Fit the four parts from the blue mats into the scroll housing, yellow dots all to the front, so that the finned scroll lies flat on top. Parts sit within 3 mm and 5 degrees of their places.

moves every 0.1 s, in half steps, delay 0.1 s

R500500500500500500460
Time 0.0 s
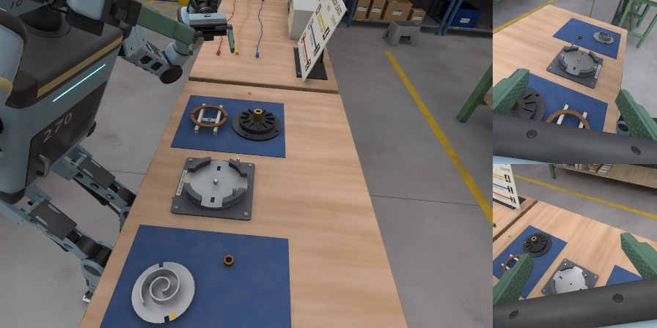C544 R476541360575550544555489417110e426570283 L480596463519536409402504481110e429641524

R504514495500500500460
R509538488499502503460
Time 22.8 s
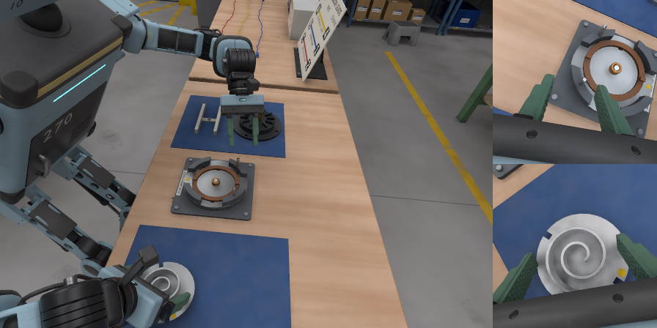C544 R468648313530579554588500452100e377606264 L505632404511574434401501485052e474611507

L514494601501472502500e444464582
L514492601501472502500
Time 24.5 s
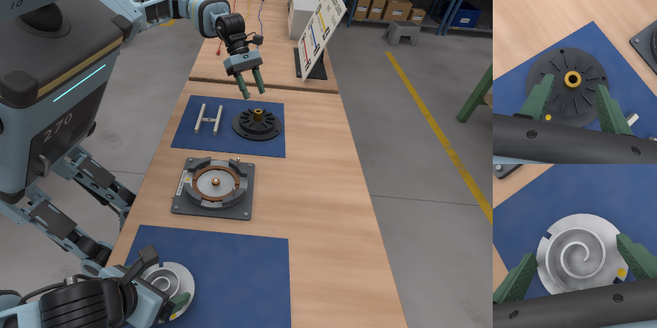C544 R468648313530579554588500452100e377606264 L513628458540575448421500438052e439588543

R500500500500500500460
R500500500500500500460
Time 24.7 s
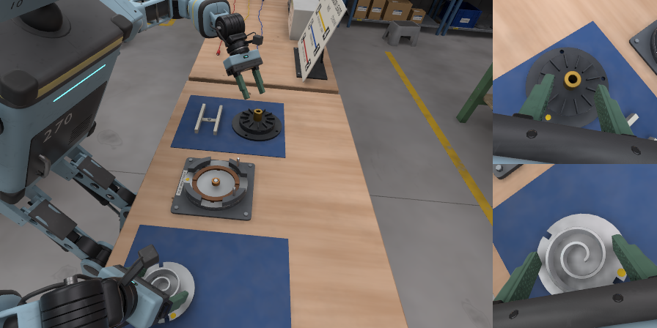C544 R468648313530579554588500452083e377606264 L513628458540575448421500438052e439588543

R500500500500500500460
R500500500500500500490
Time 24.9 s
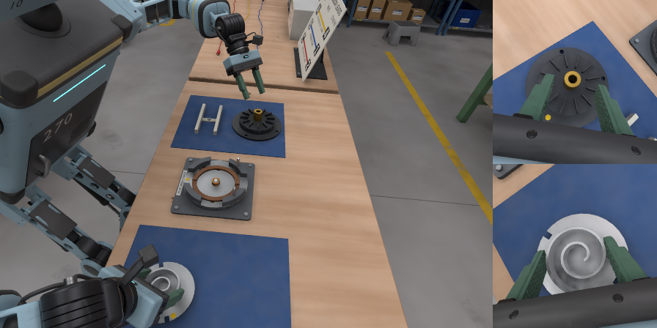C544 R468648313530579554588500452071e377606264 L513628458540575448421500438052e439588543

R500496500500500500490
R500474500500500500490
R501444502
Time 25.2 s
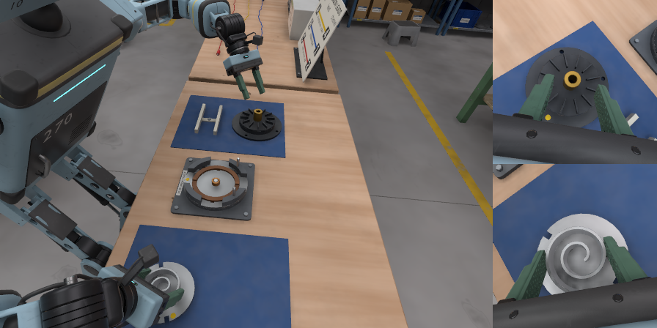C544 R468647313530579554588500452071e377606264 L513628458540575448421500438052e439588543

R505420509500508500500
R508412521500516500500
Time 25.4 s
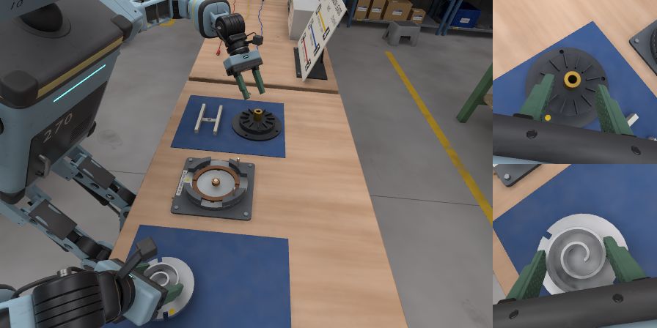C544 R468640314530579553587500451071e378605264 L513628458540575448421500438052e439588543

R512438532500526500500
R516470542500534500500
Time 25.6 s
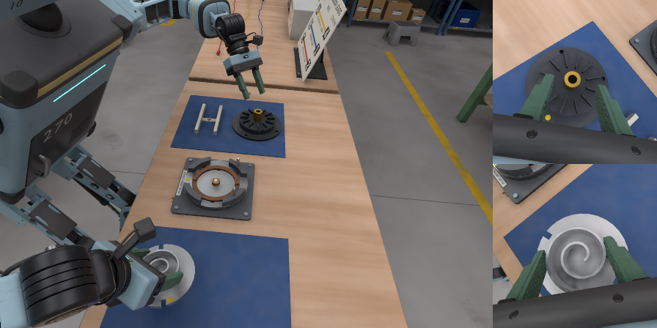C544 R469631316534579551583500444071e379603263 L513628458540575448421500438052e439588543

R519492547502536499500
R519496547502536499500
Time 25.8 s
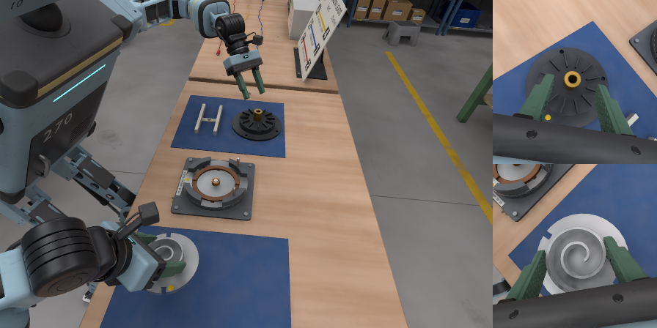C544 R471630321540579546575500434071e381603264 L513628458540575448421500438052e439588543

R518498545500536500500
R516498546500536500500
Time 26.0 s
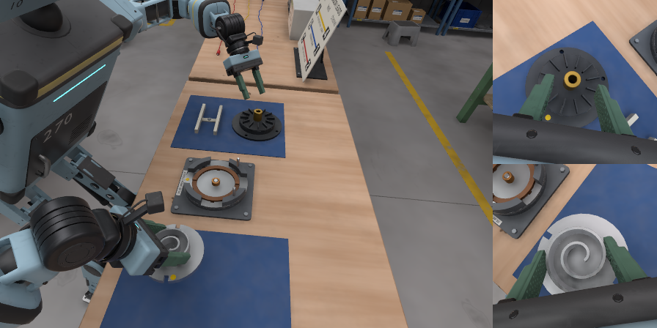C544 R473630326546579540565500424071e383604264 L513628458540576448421500438052e439588543

R516498546500538500500e550514514
R517498544500538500500e555520518
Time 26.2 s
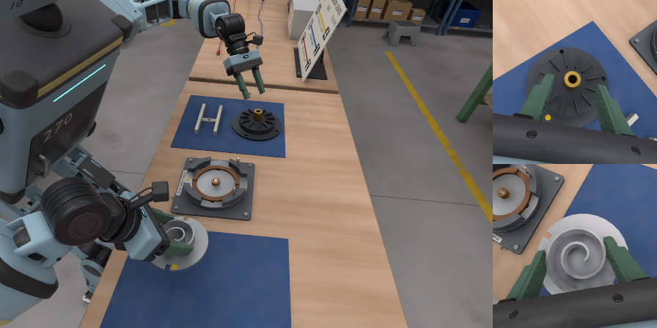C544 R475630331551579533555500416071e388607266 L513628458540576448421500438052e439588543

R517498544499536498500e566524528
R515500545502536499500
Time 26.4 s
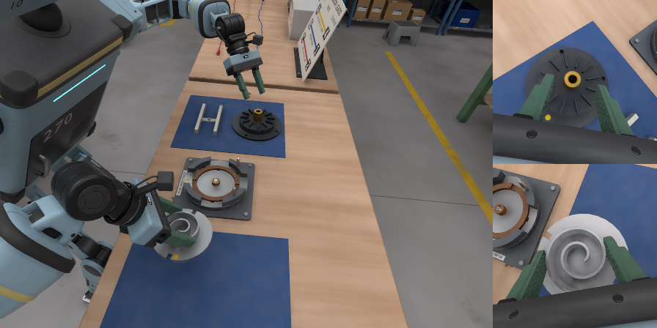C544 R477630336556579525542499409071e394608268 L513628458540576448421500438052e439588543

R515498545502538499500
R515498545500538500500
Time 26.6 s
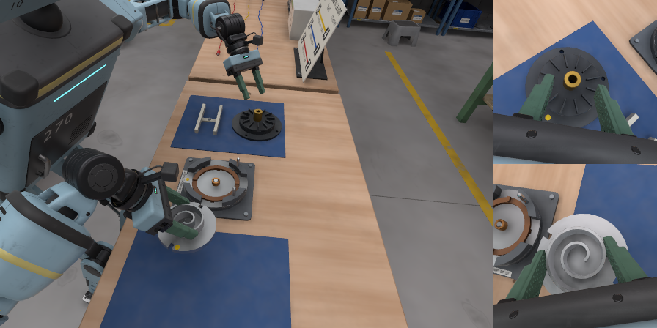C544 R479630340559579518529499404071e402611271 L513628458540576448421500438052e439588543

R515498545500536500500
R514498543500536500500
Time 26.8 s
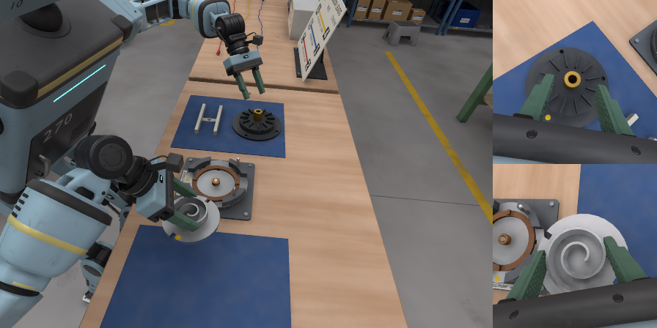C544 R481630345561579509516499401071e410614276 L513628458540576448421500438052e439588543

R512498544500536500500e576498557
R513498546500536500500e576480557
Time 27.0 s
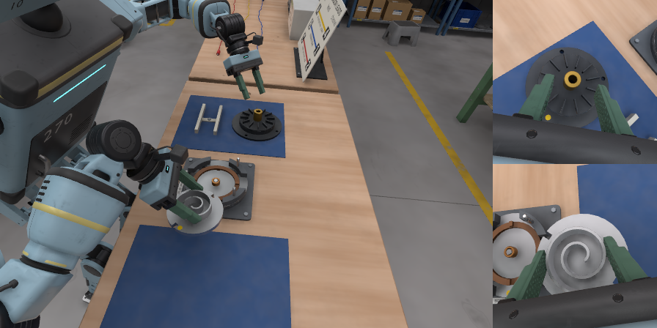C544 R482630350561579501502499400071e419616283 L513628458540576448421500438052e439588543

R515498545500538500500e573476559
R512498544500538500500e567476562
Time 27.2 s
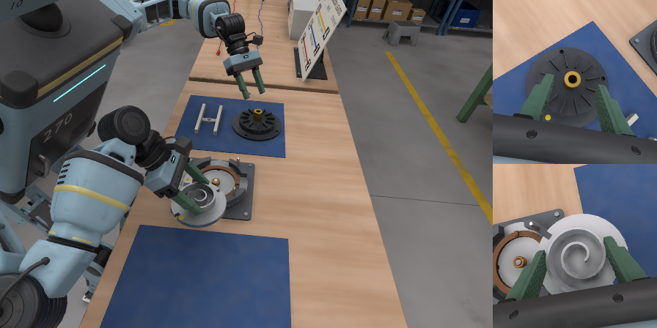C544 R484630355561579492488499401071e427614289 L513628458540576448421500438052e439588543

R511498545500536500500e562474565
R511498545500536500500e557468568
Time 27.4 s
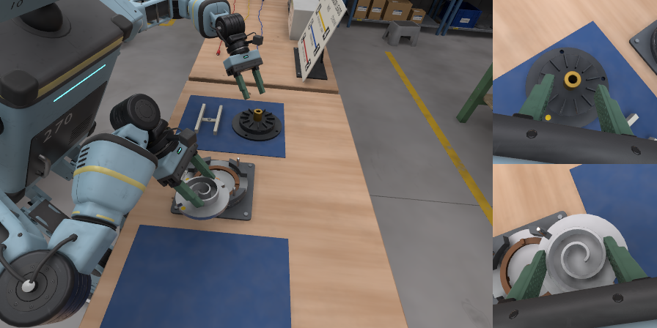C544 R485630360559579483474499403071e435612296 L513628458540576448421500438052e439588543

R512500547500536500500e554452563
R512500547500536500500e552432564
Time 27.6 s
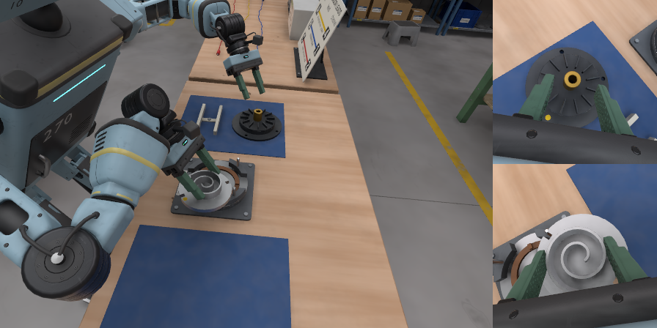C544 R487630364556579475461499408071e441609303 L513628458540575448421500438052e439588543

R509500546500536500500e546424566
R509496546500536500500e539428572
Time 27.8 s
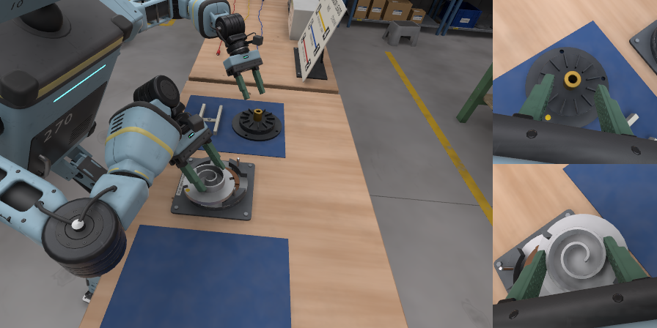C544 R488630369553579468449499414071e447602310 L513628458540576448421500438052e439588543

R509496546500536500500e531438575
R509498542500534500500e522452568
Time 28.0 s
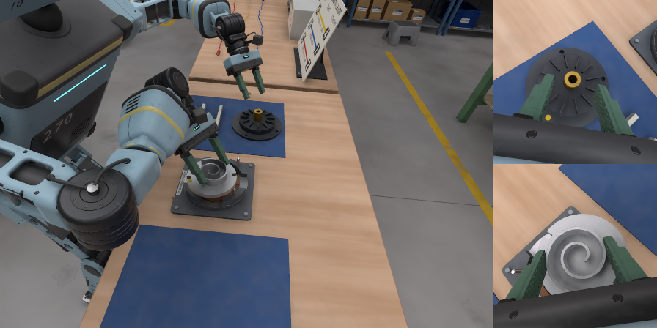C544 R489630374548578460438499422071e451594318 L513628458540575448421500438052e439588543

R506498534500526500500e514466555
R504498523500518500500e509478542
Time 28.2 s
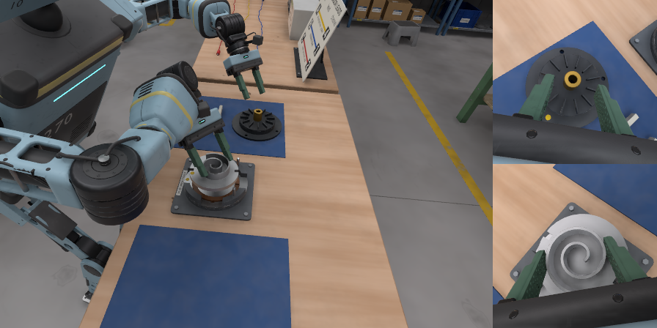C544 R490630378543578455428499430071e454589326 L513628458540575448421500438052e439588543

R501498513500510500500e504486523
Re502484511
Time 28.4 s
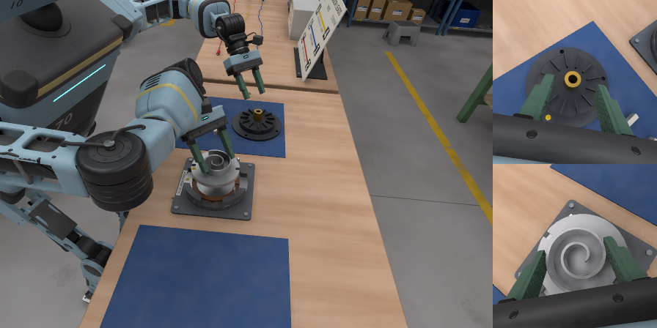C544 R491630380540578452424499434071e455586330 L513628458540575448421500438052e439588543

hold
R500498500
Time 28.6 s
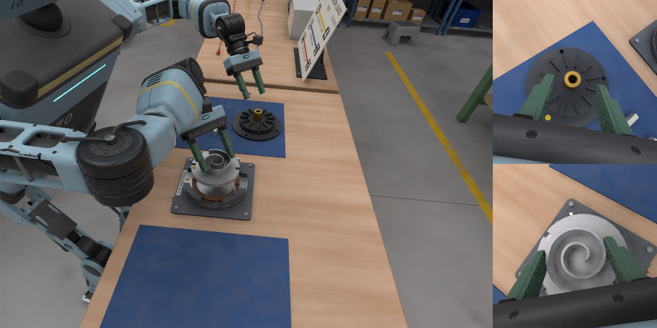C544 R491630381540578452424499435071e455585332 L513628458540575448421500438052e439588543

hold
hold
R502518499e500496500
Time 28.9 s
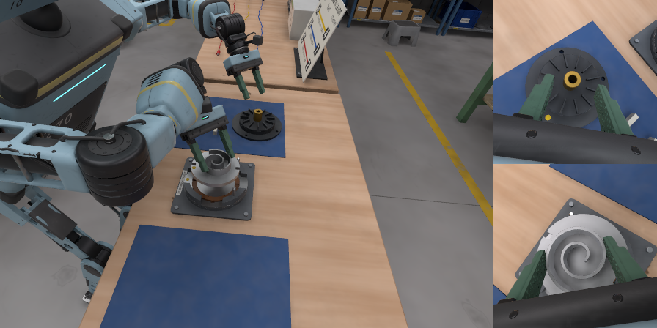C544 R491630381540579452424499435071e455584331 L513628458540575448421500438052e439588543

R501540497499502498500e500492500
R499544498e500486504
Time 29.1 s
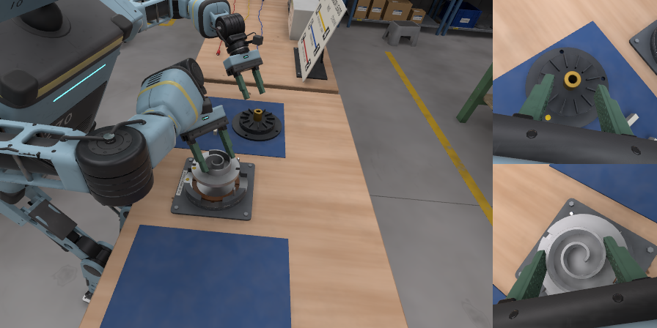C544 R491632381540579452424499435071e455584331 L513628458540575448421500438052e439588543

R498536501e501484509
R498518501e500490504
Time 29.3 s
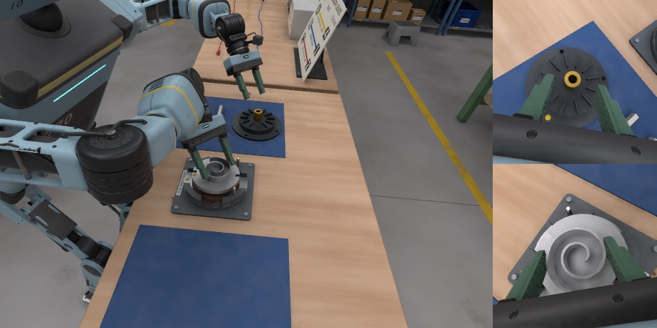C544 R491637380540578452424499436071e455583332 L513628458540576448421500438052e439588543

R498506501e500498500
hold
